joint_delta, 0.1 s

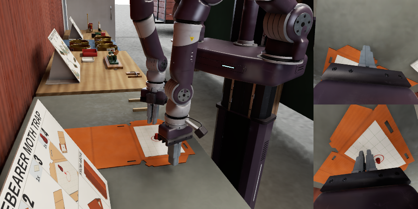R joints -3 36 56 113 -6 -32 -21, 256 -167 47, 11 6 -99, -48 88 0, 9. L joints -22 49 34 92 -1 4 -74, 373 64 35, 0 0 -100, 99 -12 0, 0. Torso joints 878. Base. Camera 890 527 498, -63 -67 -38, -74 67 4

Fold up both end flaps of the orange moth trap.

R633499513505504520305496 L500500500500498500502501 B500500500
